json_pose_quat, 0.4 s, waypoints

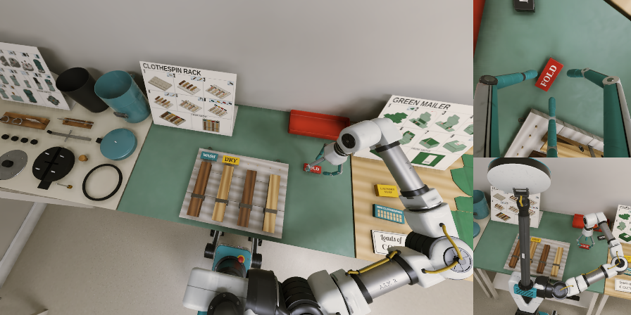R 586 -305 876, 0 0 -100, -100 3 0, 66, tips 0 -39 199, 34 19 200, -34 20 200. Base. Camera 279 2 1635, 35 7 -93, 18 -98 -1
{"arm": {"position": [0.586, -0.305, 0.876], "rotation": [0.000, 0.696, -0.718, 0.000], "gripper": 0.066, "thumb": [0.000, -0.039, 0.199], "index": [0.034, 0.019, 0.200], "middle": [-0.034, 0.020, 0.200]}, "base": [0.000, 0.000, 0.000]}

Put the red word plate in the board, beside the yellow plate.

{"arm": {"position": [0.588, -0.300, 0.834], "rotation": [-0.001, 0.695, -0.719, 0.001], "middle": [-0.034, 0.020, 0.199]}}
